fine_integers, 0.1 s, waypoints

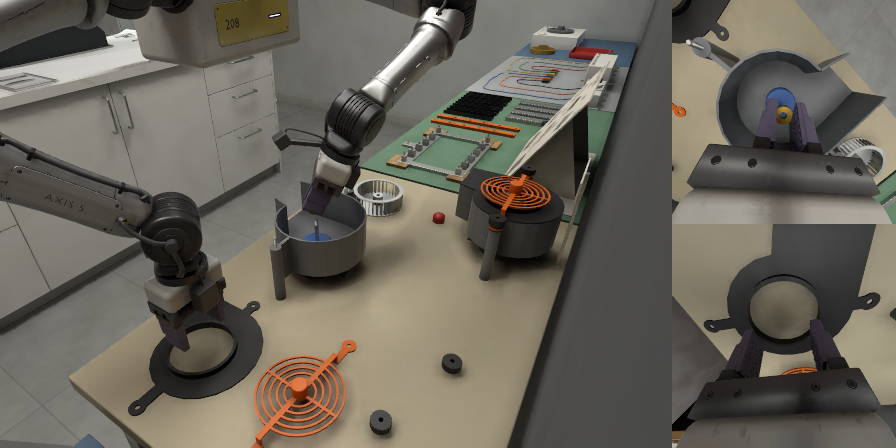R 285 -420 61, -1 -1 -100, 1 100 -1, 60. L 313 -139 142, -36 -22 -91, -51 86 0, 19. Base. Camera 711 -693 535, -45 71 -54, 85 53 -1
28483,-42031,6119,-205,-31361,87,5962,31255,-13938,14190,7098,-26202,1643,1911,0,0,0

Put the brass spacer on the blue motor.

28479,-42016,6114,-267,-31354,-30,5962,31501,-13741,12829,6930,-25619,1826,14,-10,17,-8
